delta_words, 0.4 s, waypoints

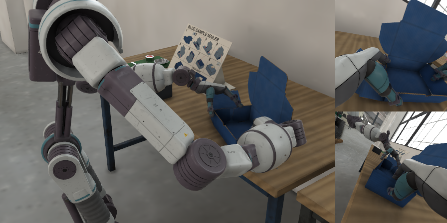R 339 881 1405, -12 90 43, -24 -44 86, 0, tips 22 47 150, 24 77 155, 9 55 79. L 246 862 1647, 37 65 -66, -89 5 -45, 119, tips 21 17 150, 31 -132 153, 5 -135 152. Base. Camera 1741, -1 47 88, 100 2 0

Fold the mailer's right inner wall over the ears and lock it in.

R down 2 away 2 tipnear 9 tipright 3t502517494i504473489m500500500 L down 2 tipnear 1 tipleft 1t500500500i484482487m512517502 B500500500
